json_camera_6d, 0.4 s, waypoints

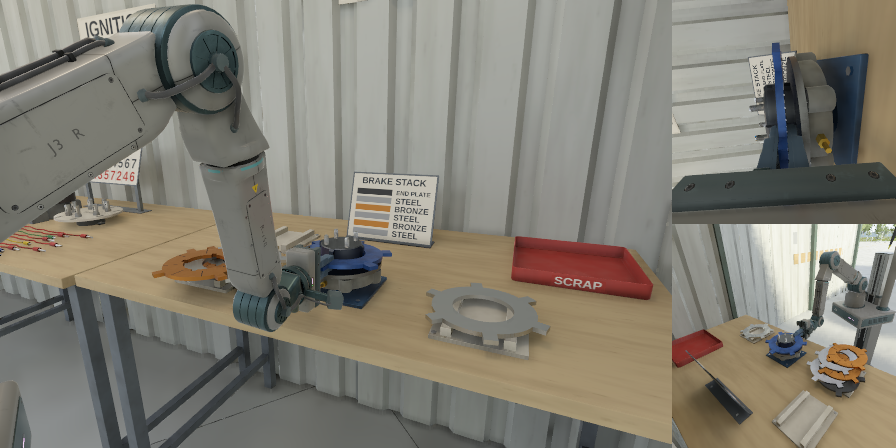R -18 80 788, 42 -20 88, -2 97 22, 8. Base. Camera 370, -2 -96 -27
{"arm": {"position": [-0.018, 0.080, 0.788], "rotation": [0.905, 0.108, -0.411, -0.015, 0.975, 0.222], "gripper": 0.008}, "base": [0.000, 0.000, 0.000]}

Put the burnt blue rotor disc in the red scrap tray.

{"arm": {"position": [-0.015, 0.008, 0.767], "rotation": [0.901, 0.109, -0.419, 0.016, 0.959, 0.283], "gripper": 0.000}, "base": [0.000, 0.000, 0.000]}
